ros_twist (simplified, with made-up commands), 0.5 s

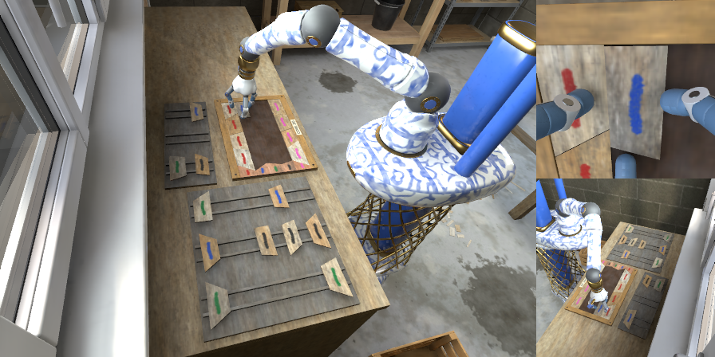R 479 -403 17, 9 -5 -99, -85 52 -10, 62, tips 0 -36 147, 32 20 146, -37 22 146. Base. Camera 702 587 781, -23 -61 -76, -96 25 10

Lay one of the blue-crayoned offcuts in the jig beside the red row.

twist: {linear: {x: -0.001, y: -0.004, z: 0.001}, angular: {x: 0.00, y: 0.00, z: 0.00}}
gripper: {position: 0.061}
thumb: {thumb_x: 0.000, thumb_y: 0.000, thumb_z: 0.000}
index: {index_x: 0.001, index_y: -0.003, index_z: 0.002}
middle: {middle_x: 0.004, middle_y: -0.003, middle_z: 0.004}
cmd_vel: {linear: {x: 0.000, y: 0.000}, angular: {z: 0.000}}
